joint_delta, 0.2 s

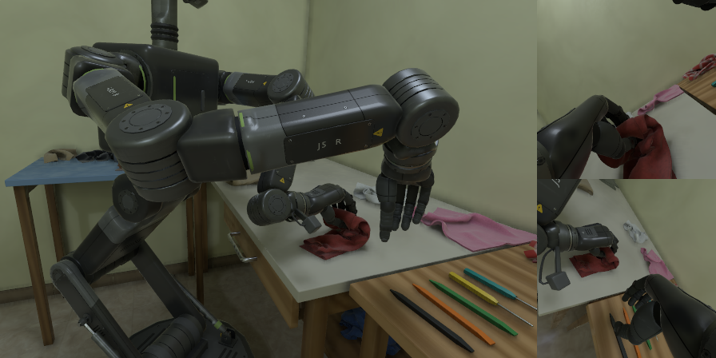R joints 74 31 -56 64 96 -83 -58, 573 -161 938, 0 0 -100, 8 100 0, 37, tips 15 21 124, 21 73 125, 4 73 125, -12 73 122, -28 75 109. L joints 93 -23 -141 73 65 -115 152, 492 35 864, 45 57 -68, -41 -54 -73, 12, tips 15 -32 125, 21 -58 125, 4 -59 125, -12 -53 122, -28 -55 109. Torso joints 281. Base. Camera 553 -667 1139, -34 90 -26, 93 36 4

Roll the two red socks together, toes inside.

R500500500500500500500501t500500500i500500500m500499500r500499500l500500500 L500500501499500501499498t500499500i500501500m500500500r500500500l500500500 B500500500
